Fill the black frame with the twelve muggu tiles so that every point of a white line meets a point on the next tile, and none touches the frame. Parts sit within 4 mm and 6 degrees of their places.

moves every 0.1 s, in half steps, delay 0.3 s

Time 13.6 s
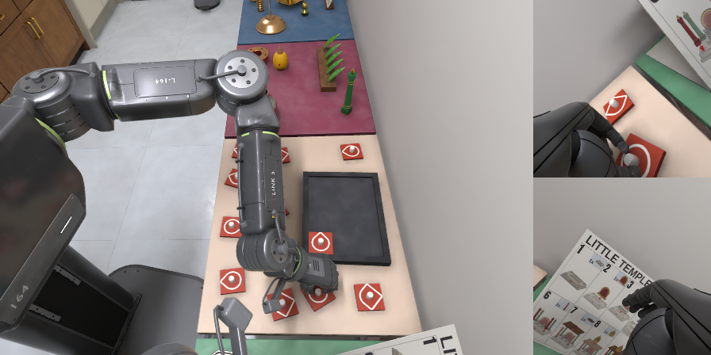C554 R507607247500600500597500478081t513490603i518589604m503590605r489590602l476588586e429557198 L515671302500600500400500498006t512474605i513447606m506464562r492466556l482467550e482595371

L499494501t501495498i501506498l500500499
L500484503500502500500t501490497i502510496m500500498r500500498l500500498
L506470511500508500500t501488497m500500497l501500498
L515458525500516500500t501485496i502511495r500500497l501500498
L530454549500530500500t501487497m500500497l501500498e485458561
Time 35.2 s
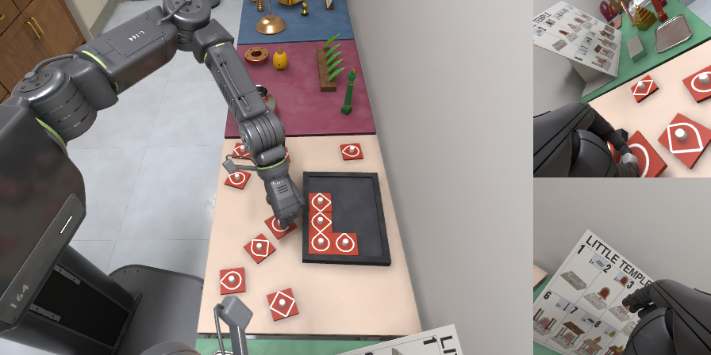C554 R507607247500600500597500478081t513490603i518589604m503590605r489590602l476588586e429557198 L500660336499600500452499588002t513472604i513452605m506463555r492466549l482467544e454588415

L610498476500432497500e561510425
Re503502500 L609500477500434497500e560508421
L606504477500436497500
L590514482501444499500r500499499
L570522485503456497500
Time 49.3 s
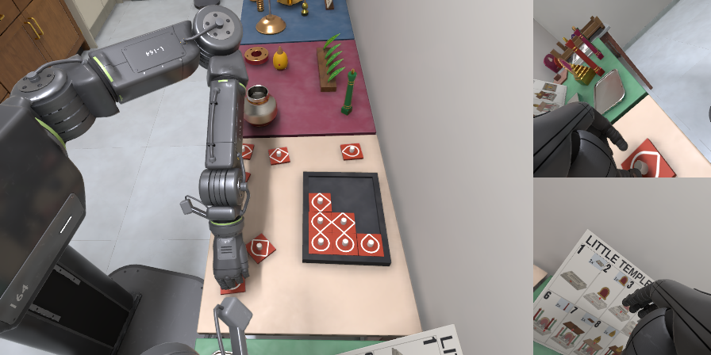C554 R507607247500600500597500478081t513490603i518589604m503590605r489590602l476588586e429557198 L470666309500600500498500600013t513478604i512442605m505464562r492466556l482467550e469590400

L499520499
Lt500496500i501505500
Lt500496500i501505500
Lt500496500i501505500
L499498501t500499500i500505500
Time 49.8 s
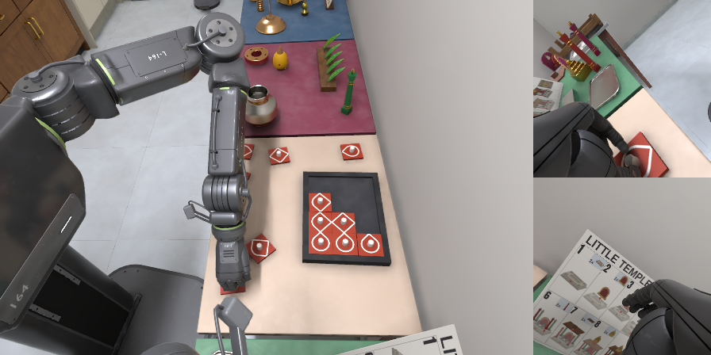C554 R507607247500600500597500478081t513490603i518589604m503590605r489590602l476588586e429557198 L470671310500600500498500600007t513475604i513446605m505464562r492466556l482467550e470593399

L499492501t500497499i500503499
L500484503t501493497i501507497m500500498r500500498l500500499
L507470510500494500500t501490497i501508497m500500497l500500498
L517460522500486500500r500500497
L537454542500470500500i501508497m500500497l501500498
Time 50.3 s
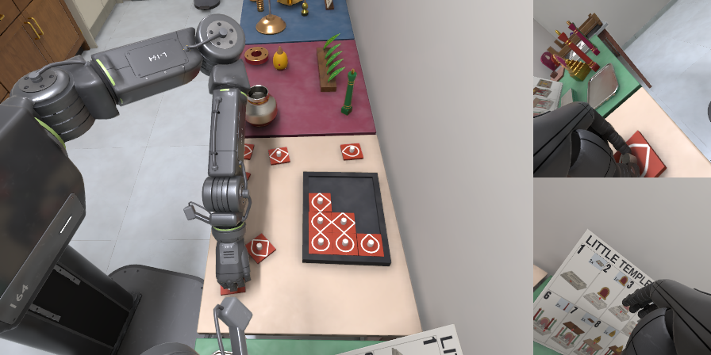C554 R507607247500600500597500478081t513490603i518589604m503590605r489590602l476588586e429557198 L470671310500600500498500600003t513473605i513451606m505464563r492466556l482467550e470593399

L556456563500456500500m500500497r500500498l501500498
L572462581500442500500r500500498
L581472592500436500500m500500497r500500498l500500498
L585484596501432499500
L586492598501432499500m500500497r499500498l500500498
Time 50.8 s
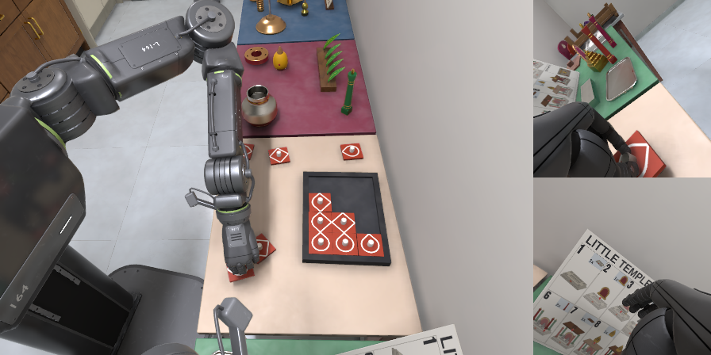C554 R507607247500600500597500478081t513490603i518589604m503590605r489590602l476588586e429557198 L475664315500600500486500599001t513471604i513451605m505463559r492466553l483467548e464589407

L588498596501432499500e458500532
L588498596501432499500m500500498r500500498l500500498e468498522
L588498596501432499500e476498516
L586500598501432499500e485500510
L586502598501432499500m500499499r500499499l500499499
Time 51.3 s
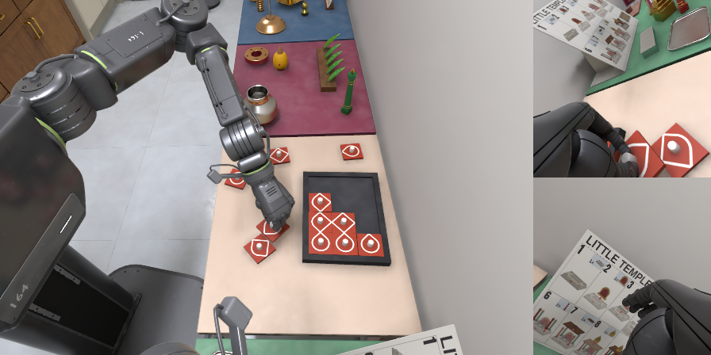C554 R507607247500600500597500478081t513490603i518589604m503590605r489590602l476588586e429557198 L495660337499600500437500578001t513471604i513451605m505463555r492466550l482467545e450589418

L582504593501436499500
L571512580501444499500
L556522563501456499500
L537528539501470499500r499499499l500499500
L519526521501484499500
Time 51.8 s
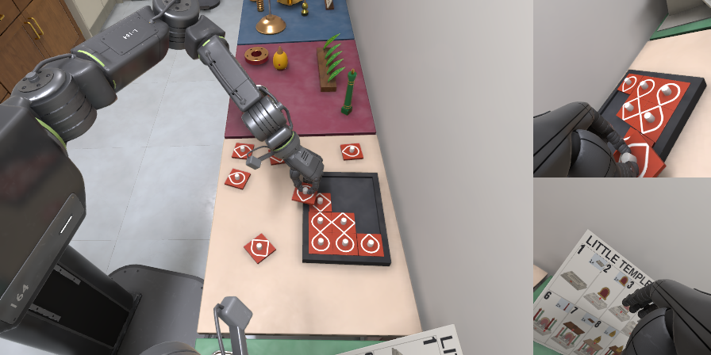C554 R507607247500600500597500478081t513490603i518589604m503590605r489590602l476588586e429557198 L514660359499600500407499537002t513471604i513451605m505462553r492466548l482466543e446589421

L507516507
L501506501501498499500
hold
hold
hold
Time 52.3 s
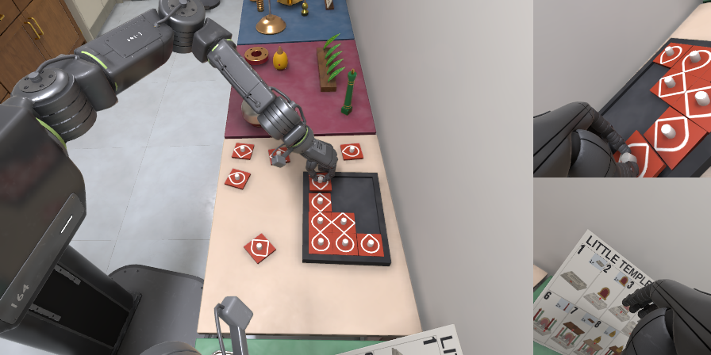C554 R507607247500600500597500478081t513490603i518589604m503590605r489590602l476588586e429557198 L522665368499600500401500516002t513471604i513451605m505462553r491465547l482465543e449591419

L497498500501504499500
L497500500501506499500
L497500500500506497500
L497500497499506499500
L499506499
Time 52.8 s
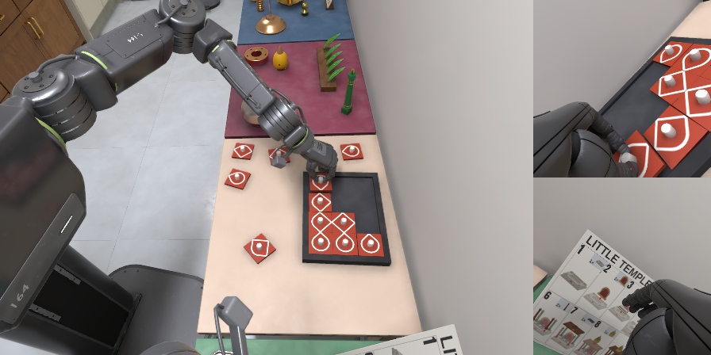C554 R507607247500600500597500478081t513490603i518589604m503590605r489590602l476588586e429557198 L522665368500600500401500516002t513471604i513451605m505462553r491465547l482465543e449591419

L499510499500502500500
L496512499
L492508500
L492506500
hold
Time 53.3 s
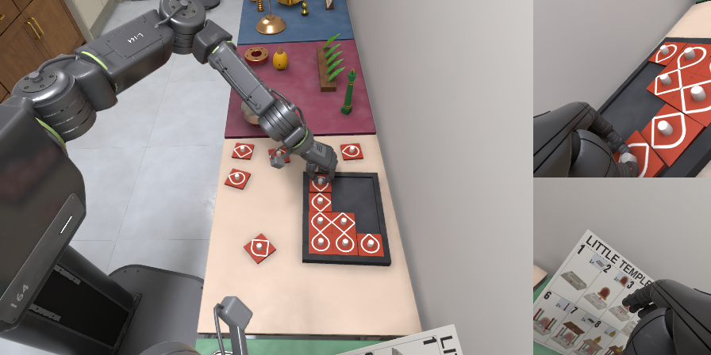C554 R507607247500600500597500478081t513490603i518589604m503590605r489590602l476588586e429557198 L522667368501600500402501520002t513471604i513451605m505462553r491465547l482465543e449591419

hold
L499500499
hold
hold
Lt500494498i501507498r500499500
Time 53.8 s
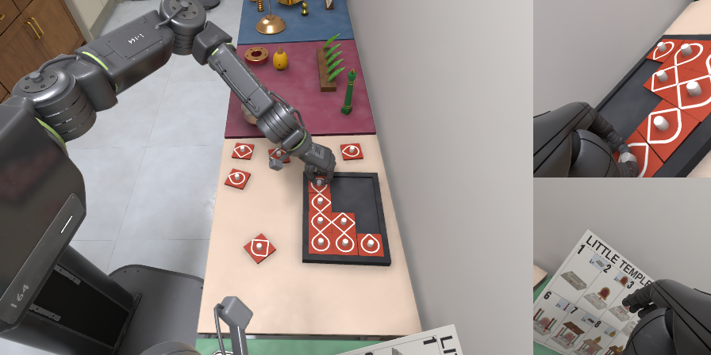C554 R507607247500600500597500478081t513490603i518589604m503590605r489590602l476588586e429557198 L522668368501600500402501519002t513471604i513451605m505462553r491465547l482465543e449592419

L497496500t500498499i500502499r500499500
Lt500501500i500499500r500501500
L497494500t500501500i500499500r500501500
L499488499t500502500i500498500
L497478500t500503500i500498500
L487470510500498500500t500505500i499495500m500500501r500500501l500501501
L476464524500494500500t500505500m500500502r500502502l500500502
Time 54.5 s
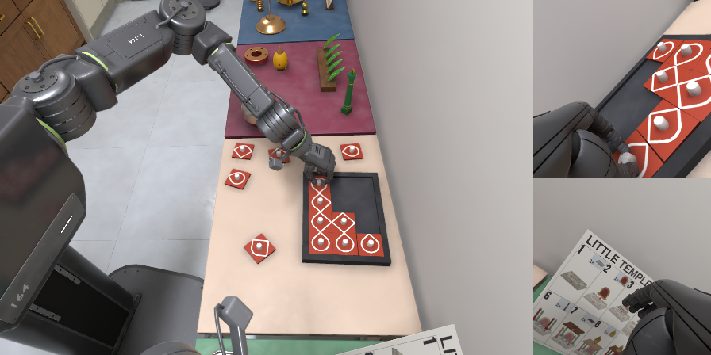C554 R507607247500600500597500478081t513490603i518589604m503590605r489590602l476588586e429557198 L522668368501600500402501519004t513472604i513449605m505462553r491465547l482465543e448592419

L454466553500488500500m500501506r500501505l500501503
L433474575500482500500i500498500m500501503r500500503l501502503
L415488596500478503500m500501506r500500502l501501504
L410498602500478503500r500499503
L418510593500480503500m500500504l500500503
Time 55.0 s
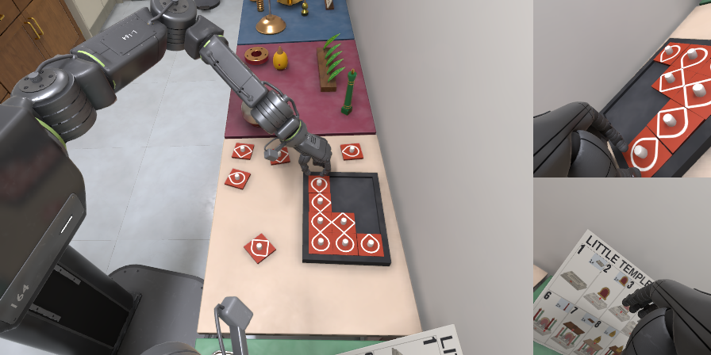C554 R507607247500600500597500478081t513490603i518589604m503590605r489590602l476588586e429557198 L518662372501600500401501516012t512478604i512444605m505463555r491467550l481466545e442591423

L433520575500484500500r500500503e417504514
L457524547500490500500e449508506
L475524526501494501500m500500501e477506503
hold
L494506503
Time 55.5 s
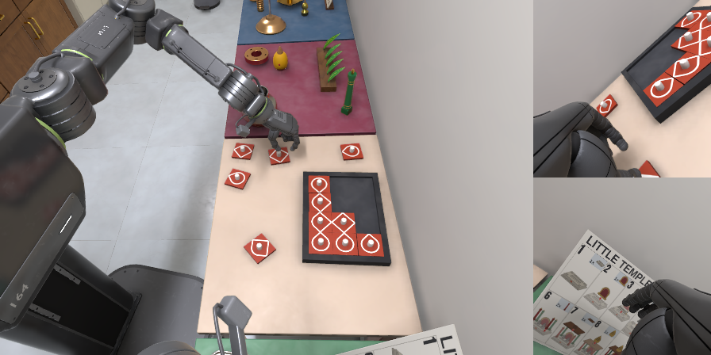C554 R507607247500600500597500478081t513490603i518589604m503590605r489590602l476588586e429557198 L501662392500600500400500501012t512478604i513442605m506464561r492466554l482467550e418591431

L496500499500500500500
hold
L499498499
hold
L500504500
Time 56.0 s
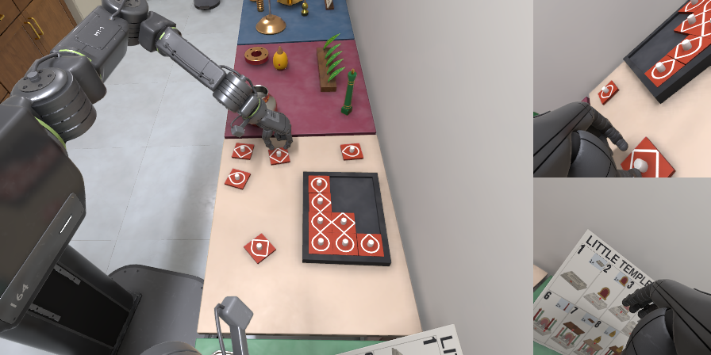C554 R507607247500600500597500478081t513490603i518589604m503590605r489590602l476588586e430557198 L498666396499600500400500498012t512478604i513442605m506464562r492466555l482467550e415591431

L500512500
L499520499
L499526499t500498500i500503500
L499524499t500496500i500505500
L497520500i500505500
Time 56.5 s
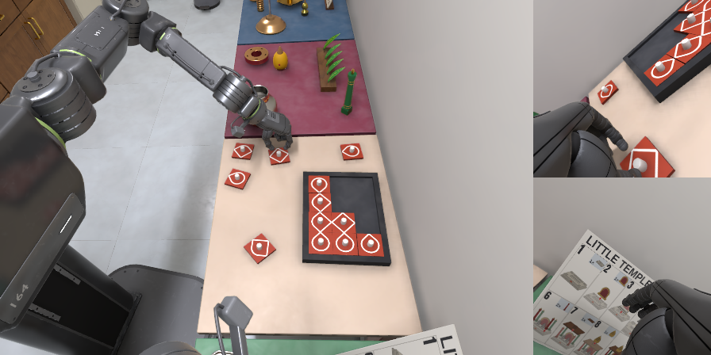C554 R507607247500600500597500478081t513490603i518589604m503590605r489590602l476588586e430557198 L498667396500600500400500498012t512478604i513442605m506464562r492466555l482467550e415591431

Lt500496500i500506500
Lt500497500i501506500
Lt500497500i501506500
L499498499t500497501i501506500
L499492499t500499500i500503499
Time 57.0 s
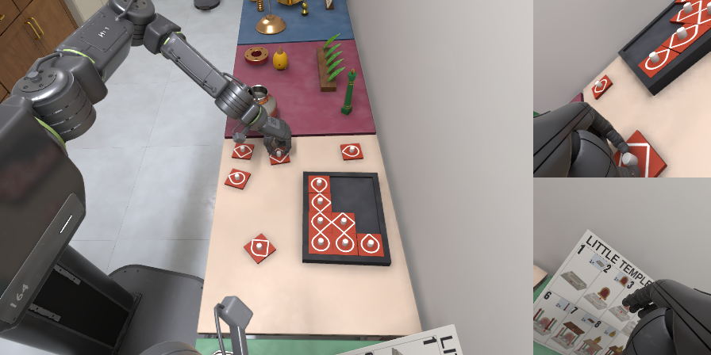C554 R507607247500600500597500478081t513490603i518589604m503590605r489590602l476588586e430557198 L498672396500600500400500498006t513474604i513448606m506464562r492466555l482467550e418592431

L500484497t501495498i501507497m500500499r500500499l500500499
L508470489t501491497i502510496m500500497r500500497l501500498
L518458476500504500500
L539454454500506500500t501490497m500500497l501500498
L557454433500510500500m500500497r500500498l501500498
